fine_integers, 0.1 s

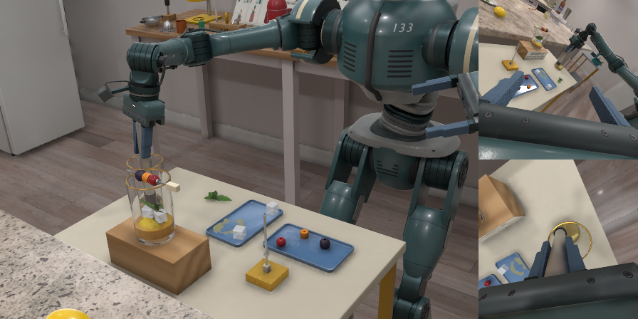R 588 -331 162, 17 -5 -98, -27 -96 0, 24. L 336 210 279, 53 -82 -20, -74 -57 37, 110. Base. Camera 1349 583 695, -69 -57 -44, -62 78 -6
58752,-33144,16244,30779,-4251,2735,2426,33569,20994,27900,18630,-5882,12324,11000,0,0,0

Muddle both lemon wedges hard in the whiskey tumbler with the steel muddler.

58742,-33311,14748,30182,-6889,2414,84,33762,20904,27848,18651,-5876,12299,11000,1,1,-1
